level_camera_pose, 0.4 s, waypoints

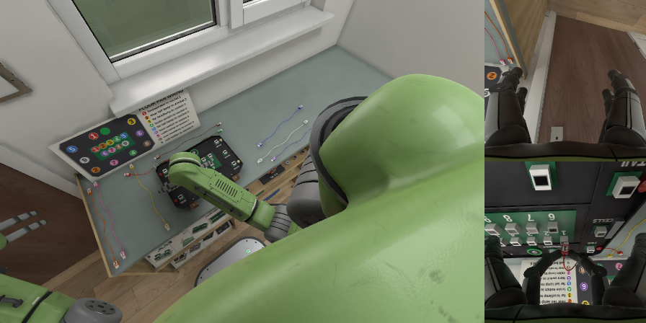R -223 673 333, -30 87 40, -81 -1 -59, 126, tips 19 -100 131, 18 103 128, -18 10 145, -18 -13 147. L -656 587 83, -36 87 34, -69 0 -73, 126, tips 18 74 147, 18 -74 147, -18 -74 147, -18 74 147. Base. Camera 726, 0 87 49, 100 0 0
R444668333470587540419499441126t500500500i500500500m500500500r500500500 L336647271464587534431500427126t500500500i500500500m500500500r500500500 B500500500

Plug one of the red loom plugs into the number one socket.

R444671333471587539419499442126m500488495r500515493 L336647271464586535431500428126
